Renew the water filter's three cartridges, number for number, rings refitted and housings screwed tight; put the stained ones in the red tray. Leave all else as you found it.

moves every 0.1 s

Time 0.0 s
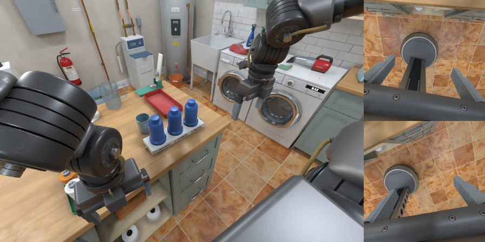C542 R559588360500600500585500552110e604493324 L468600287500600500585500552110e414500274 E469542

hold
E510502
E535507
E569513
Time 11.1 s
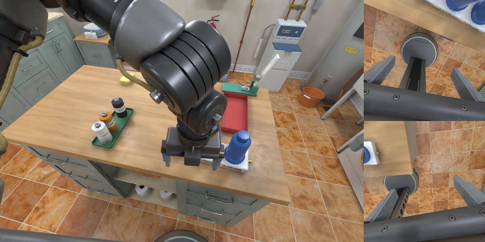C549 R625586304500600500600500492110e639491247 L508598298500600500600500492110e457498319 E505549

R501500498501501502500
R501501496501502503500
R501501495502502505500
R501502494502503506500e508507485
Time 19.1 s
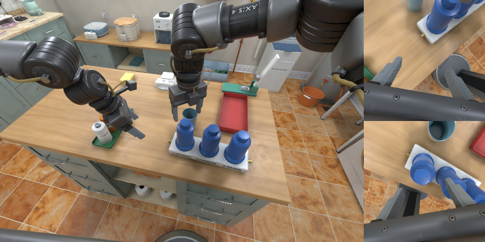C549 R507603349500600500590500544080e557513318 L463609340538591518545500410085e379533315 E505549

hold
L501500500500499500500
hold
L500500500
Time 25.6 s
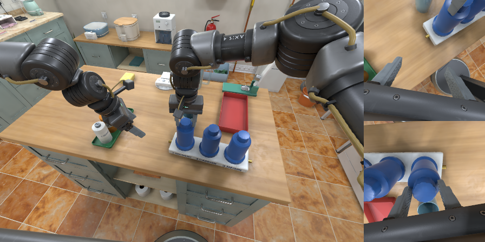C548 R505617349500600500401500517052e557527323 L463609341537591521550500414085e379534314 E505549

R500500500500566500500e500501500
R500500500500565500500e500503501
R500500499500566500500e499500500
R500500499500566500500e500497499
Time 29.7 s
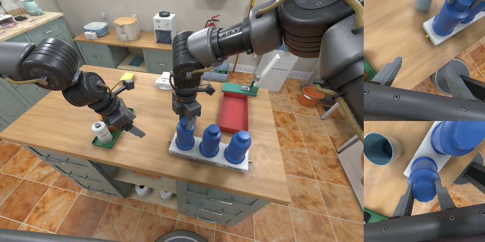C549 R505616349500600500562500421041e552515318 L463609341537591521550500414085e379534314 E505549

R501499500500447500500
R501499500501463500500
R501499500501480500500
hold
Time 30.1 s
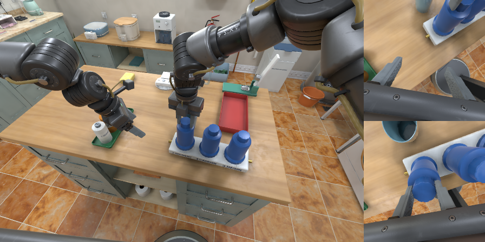C549 R505616349500600500593500464041e549512316 L463609341537591521550500414085e379533314 E505549

hold
hold
R501500500501501500511
hold
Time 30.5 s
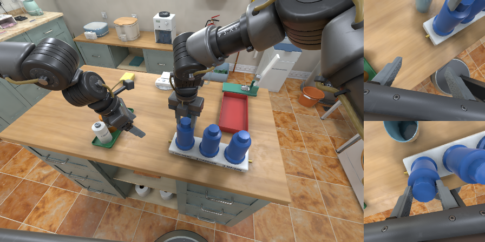C549 R505616349500600500594500465052e549512316 L463609341537591521550500414085e379533314 E505549

hold
R500499500500500500500
R499499500500508500500
R499500500500522500500
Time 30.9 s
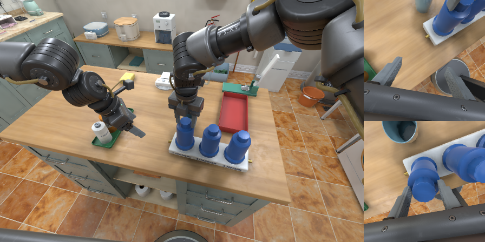C549 R505616349500600500591500459052e549512316 L463609341537591521550500414085e379533314 E505549

R500500499500540500500
R501500500500554500500
R501500500500563500500
R500500500500566500500
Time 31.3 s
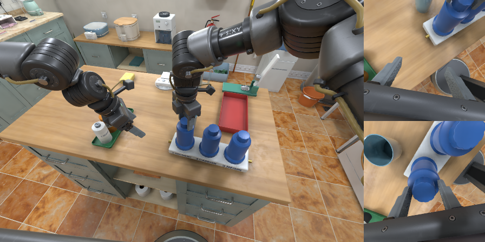C549 R505616349500600500542500409052e552516319 L463609341537591521550500414085e379533314 E505549

R500500500500567500500
R499500500501567500500
R500500500501566500500
R500500499500567500500
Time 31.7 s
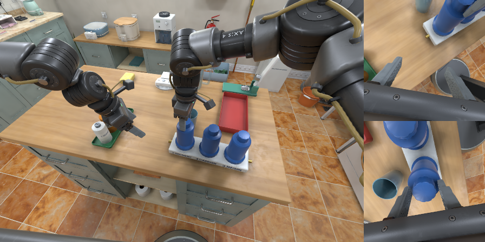C549 R505616349500600500456500410052e556522321 L463609341537591521550500414085e379533314 E505549

R501500499500567500500
R500500500500566500500e502509503
R500501500500567500500e501500500
R500500500500567500500
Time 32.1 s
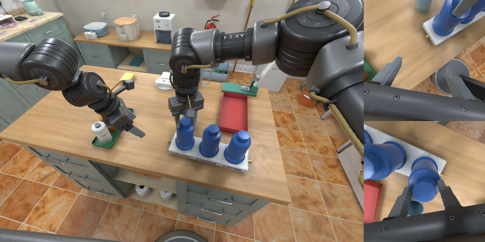C549 R505616349500600500403500476052e557526323 L463609341537591521550500414085e379534314 E505549

R500500499500567500500e500500500
R500499500500567500500e500500500
R501500500500567500500e499497499
R500500500500567500500e499497499
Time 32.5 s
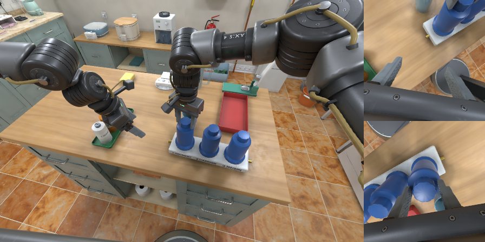C549 R505616349500600500420500560052e557526323 L463609341537591521550500414085e379533314 E505549

R500500499500567500500
R500499500500567500500e500500500
R500500500500566500500e500501500
R501500500500567500500e499499500
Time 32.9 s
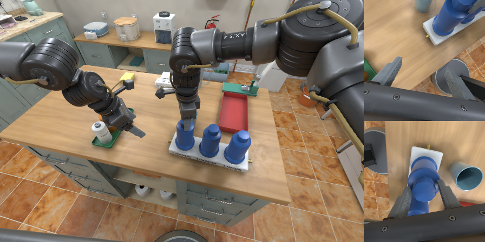C549 R505616349500600500496500600052e557526323 L463609341537591521550500414085e379533314 E505549

R500500499500566500500e500500500
R500500500500566500500e500499500
R500500500500561500500e498497499
R500500500500553500500
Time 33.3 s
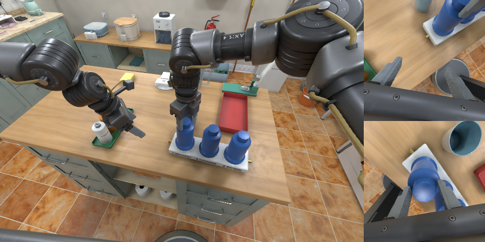C549 R505616349500600500572500570052e557526323 L463609341537591521550500414085e379534314 E505549

R500500499500538500478
R500500500500519500500
R501500500500506500500
hold
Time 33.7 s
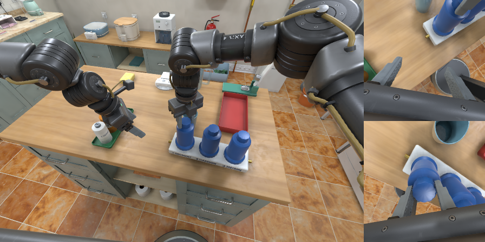C549 R505616349500600500587500550041e557528323 L463609341537591521550500414085e379534314 E505549

hold
hold
R500499500500491500500
R500499500500477500500e498491497
R500499500500459500500
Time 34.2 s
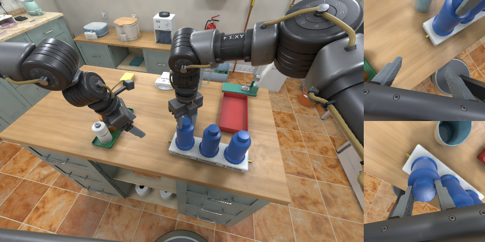C549 R505616349500600500580500560041e557527323 L463609341537591521550500414085e379534314 E505549

R500499500500445500500
R500499500500437500500e495483494
R500499500500433500500
R500499500500433500500
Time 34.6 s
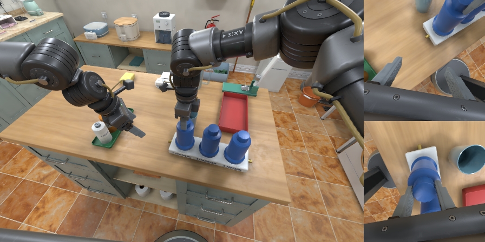C548 R505616350500600500516500599041e555521321 L463609341537591521550500414085e379533314 E505549

R500499500500432500500
R500498499500433500500
R500498499500432499500
R500498499500432499500e496495498
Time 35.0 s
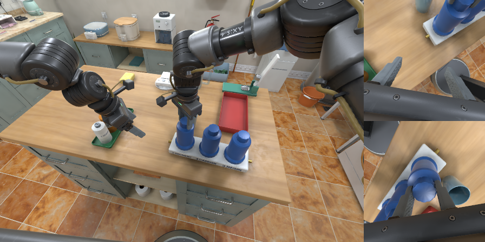C549 R505615349500600500433500574041e553515318 L463609341537591521550500414085e379533314 E505549

R500498499500433499500e500500500
R500498499500432499500e500500500
R501498499500432499500e498498499
R501498499500433499500e499498499
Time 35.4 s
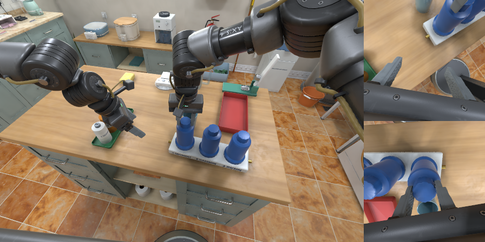C549 R505615349500600500400500494041e552516318 L463609341537591521550500414085e379534314 E505549

R501498499500433499500e499498499
R501498499500433499500e498497498
R501497499500433499500e499498499
R501497499501432500500e499498499
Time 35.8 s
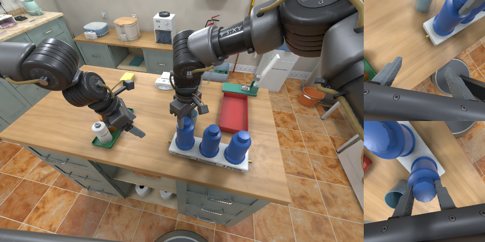C549 R505615349500600500442500419041e552515318 L463609341537591521550500414085e379534314 E505549

R501497499501433500500e499497499
R501497499501433500500e499498499
R501497499501433500500e500499500
R501497500501432500500e499498499
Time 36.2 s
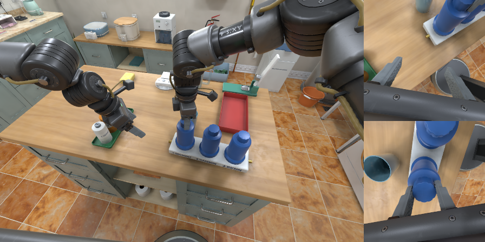C549 R505615349500600500526500403041e552515318 L463609341537591521550500414085e379534314 E505549

R501497500501432500500e499497499
R501497500501438500500
R501497499500447500500
R500499500500463500500
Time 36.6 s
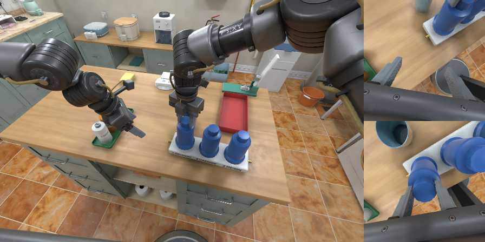C548 R505615349500600500588500453041e551513317 L463609341537591521550500414085e379534314 E505549

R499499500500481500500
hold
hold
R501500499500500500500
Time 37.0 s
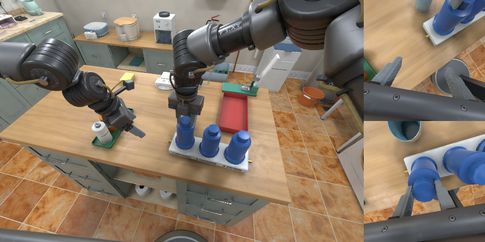C549 R505614349500600500595500469041e550512316 L463609341537591521550500414085e379534314 E505549

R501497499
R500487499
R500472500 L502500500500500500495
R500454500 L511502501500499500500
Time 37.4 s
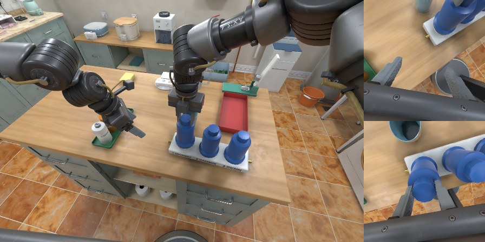C549 R505610349500600500595500469041e551509315 L463609341537591521550500414085e379534314 E505549

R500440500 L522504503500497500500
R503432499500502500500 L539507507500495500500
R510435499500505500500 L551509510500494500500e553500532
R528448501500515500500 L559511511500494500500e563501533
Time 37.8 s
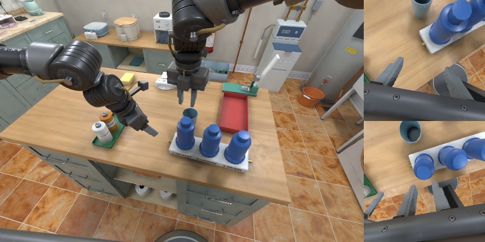C548 R507586349500600501594500466030e553495307 L476612344535591523555499416080e392534324 E505549

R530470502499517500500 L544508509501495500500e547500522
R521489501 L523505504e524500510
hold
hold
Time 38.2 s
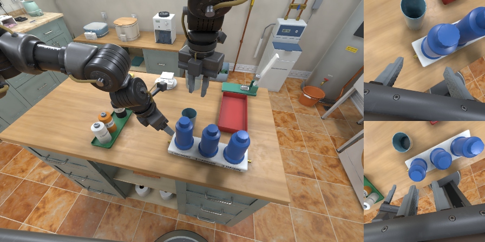C549 R514578350499600500588501453030e558490304 L486614346534591525559500419080e403533329 E505549

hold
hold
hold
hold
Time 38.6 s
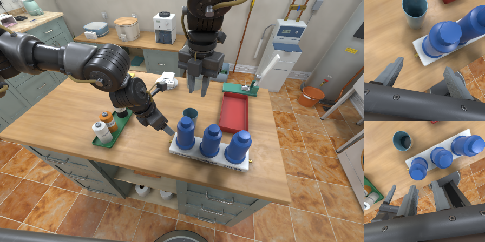C549 R514578350500600500588500453030e559490304 L487614346535590525559500419080e404534329 E505549

R501500500500500500540 L488499497
R498502499500501500500 L474497494
R493511499500506500500 L465496492
R489524499500513500500 L469496492
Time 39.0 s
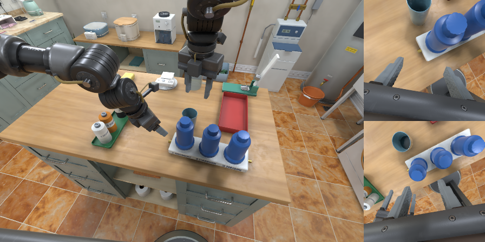C549 R513580350500600500587500451060e559491305 L479613344534590525559500419080e397534326 E505549

R487539500500520500500 L481498495
R486548500500524500490
R486552500500524501500
R488551501500521501500
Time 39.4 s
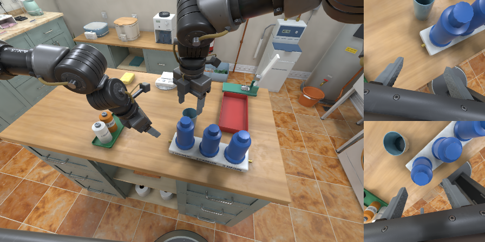C549 R508596349500600500569500428069e556503313 L474612343535590525559500419080e392534323 E505549

R492547500500513500500
R495541499501506500500
R498531499501502500500
R500521499501501500470
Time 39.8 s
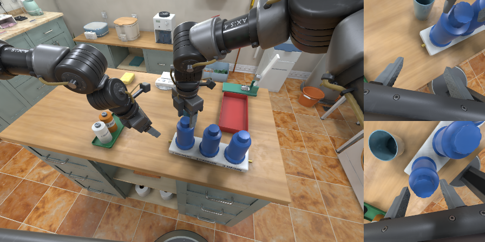C549 R506612349500600500560500420060e554514318 L475612343534590525559500419080e392534323 E505549

R501510500500500500500
hold
hold
R501503499499497500500
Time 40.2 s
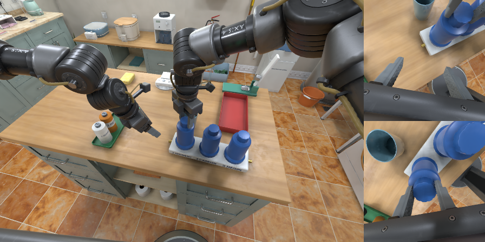C548 R506614350500600501560501420041e554516319 L475613343534590525559500419080e392534324 E505549

R501503499499487500500
R501502499500476500500
R501501498500467500500
R501500498500465500500
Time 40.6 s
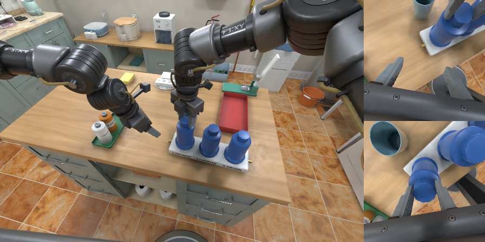C549 R506614350499600501576501435041e553514318 L474613343534590525559500419080e392534323 E505549

R501500497500475500500
hold
hold
hold
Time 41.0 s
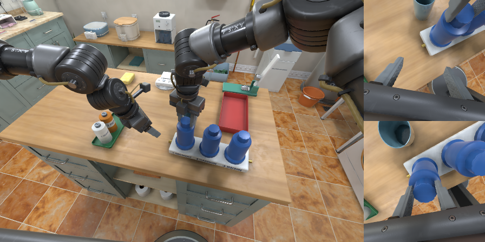C549 R506614350499600501586501450041e552513317 L475613343534590525559500419080e392534323 E505549

R501500497
hold
hold
hold
L501499498
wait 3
R501499499500500500500
hold
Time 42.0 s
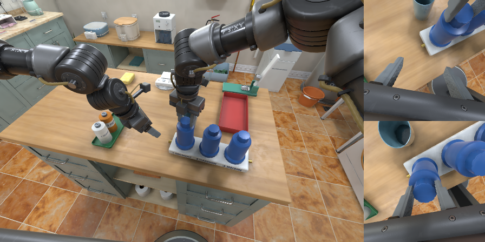C549 R506614350499600501586501449041e552513317 L475612343534590525559500419080e392534323 E505549

hold
hold
R500500499
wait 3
R500500499500500500511
hold
hold
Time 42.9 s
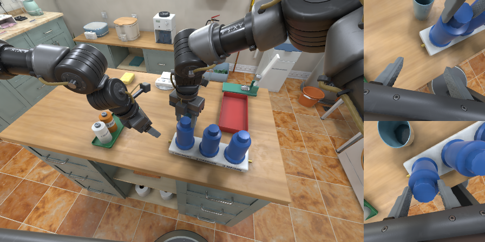C549 R506614350499600501586501449052e552513317 L475612343534590525559500419080e392534323 E505549

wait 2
R500500499
R499501497499500499478
R499502496 L500500500
R499501497499500499500
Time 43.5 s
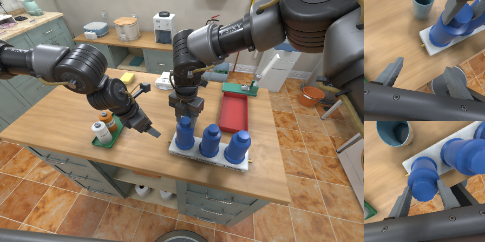C549 R505615349500600500586500450043e551513317 L475612343534590525559500419080e392534323 E505549

hold
R501500498
R501499498
R501497498
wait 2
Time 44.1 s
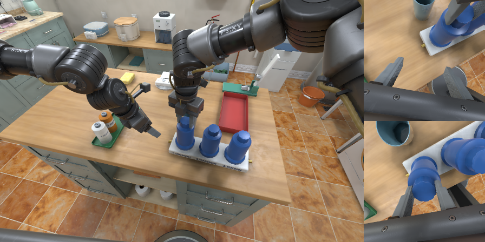C549 R505615349500600500586500449041e551513317 L475612343534591525559500419080e392534323 E505549

hold
R501498499
R501500499500501500500
R500501500500511500500
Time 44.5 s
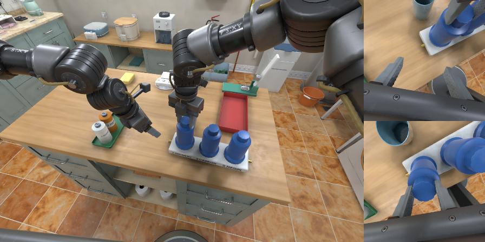C548 R505614349500600500586500448041e551513317 L475612343534590525559500419080e392534324 E505549

R501501500500524500500
R500500501500538500500
R501500500500545500500
R501500500501550500500
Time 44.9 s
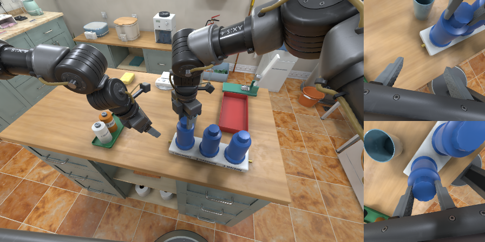C549 R505615349500600500550500414041e553516318 L475612343534590525559500419080e392534323 E505549

R501500499501549500500
R501499499501539500500
R502499499501527500500
R502499499501519500500
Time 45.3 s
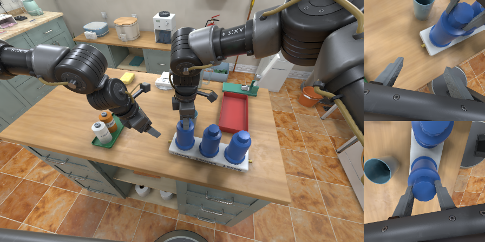C549 R505615349500600500505500400041e555520320 L475612343534590525559500419080e392534323 E505549

R502499499501517500500
R502499499501517500500
R502499499501517500500
R502499499501517500500
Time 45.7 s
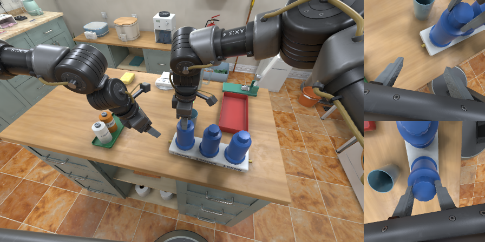C549 R505615349500600500483500402041e556522321 L475612343534590525559500419080e392534323 E505549

R502499498501517500500
R502499498501517500500
R502499498501517500500
R502499498501517500500
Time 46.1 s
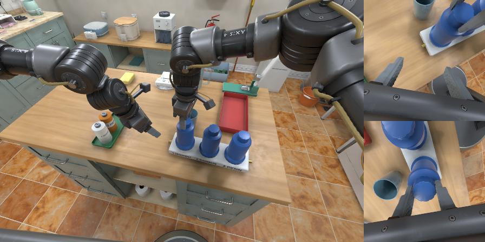C549 R505615349500600500461500408041e557523321 L475613343534590525559500419080e392534323 E505549

R502499498501519499500
R502499498501529499500
R502499498500541499500e501506502
R502499498500549499500e500501500
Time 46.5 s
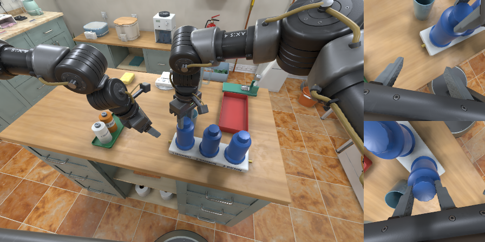C549 R505615349500600500426500432041e557526322 L475613343534590525559500419080e392534323 E505549

R501499498500551499500e499501500
R501499498500551499500e498498499
R501499498500551499500
R501499498500552499500e499498499
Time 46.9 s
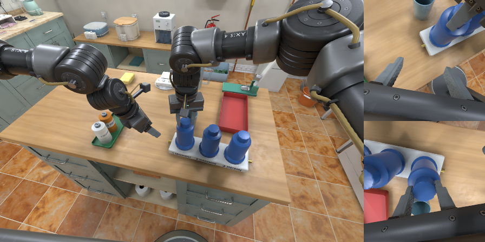C549 R505615349500600500400500494041e557526322 L475612343534590525559500419080e392534323 E505549

R501499498500550499500e499498499
R501499497500544499500e498494498
R501499497500535499500e498497499 L500499499
R500499498500521499500
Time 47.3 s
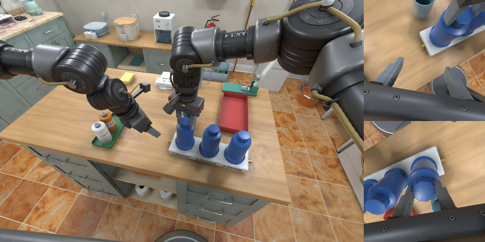C549 R505615349500600500412500547041e557525322 L475612343534590525559500419080e392534323 E505549

R500499498500509499500
hold
hold
R500499498500485499500
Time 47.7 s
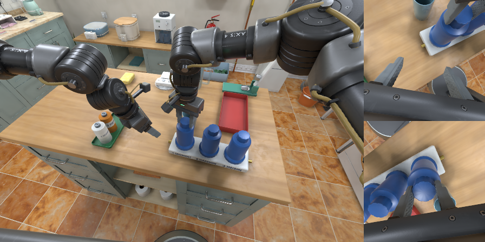C549 R505615349500600500413500550041e557525322 L474612343534591525559500419080e392534323 E505549

R500499498500470499500
R500498498500453499500e494486495
R500498498500443499500
R500498498500437499500
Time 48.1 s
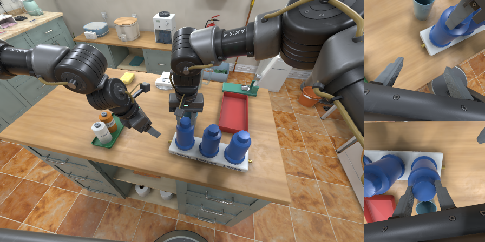C549 R505615349500600500400500491041e556522321 L474612343534590525559500419080e392534323 E505549

R500498498500435500500
R500497498501436500500e491481492
R500497498501436500500
R501497498501435500500e494487494
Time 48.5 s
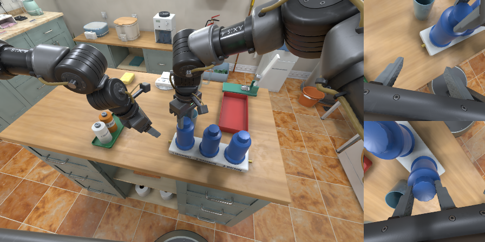C549 R505615349499600500440500420041e553516318 L475612343534590525559500419080e392534323 E505549

R501497498501436500500e497492496
R501497498501436500500e499496498
R501496498501435500500e500497499
R501496499501436500500e500497499
